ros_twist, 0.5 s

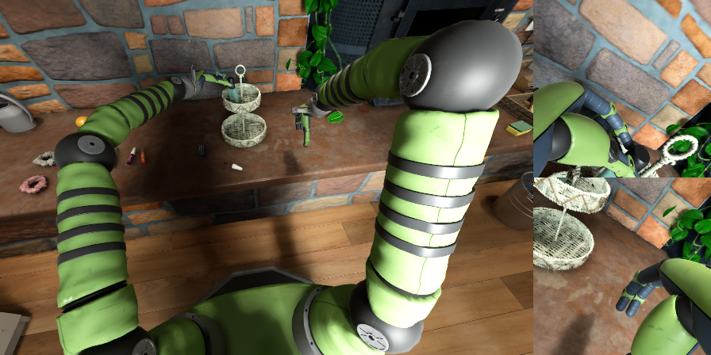R 666 -260 196, 0 0 -100, 100 -3 0, 81, tips 15 -8 144, 23 88 144, 6 88 144. L 930 -3 287, 21 -89 -39, -97 -23 0, 27, tips 16 -21 147, 23 -63 144, 5 -63 143. Camera 47 -13 762, 61 -10 -79, -17 -99 0

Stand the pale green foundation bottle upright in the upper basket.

right_twist: {linear: {x: 0.007, y: 0.071, z: -0.036}, angular: {x: 0.00, y: -0.01, z: -0.14}}
right_gripper: {position: 0.058}
right_thumb: {thumb_x: 0.000, thumb_y: 0.017, thumb_z: 0.004}
right_index: {index_x: 0.000, index_y: -0.024, index_z: 0.000}
right_middle: {middle_x: 0.000, middle_y: -0.024, middle_z: 0.000}
left_twist: {linear: {x: -0.010, y: 0.060, z: 0.036}, angular: {x: 0.00, y: 0.00, z: 0.00}}
left_gripper: {position: 0.047}
left_thumb: {thumb_x: -0.002, thumb_y: 0.020, thumb_z: -0.002}
left_index: {index_x: 0.001, index_y: -0.018, index_z: -0.002}
left_middle: {middle_x: 0.002, middle_y: -0.019, middle_z: 0.000}
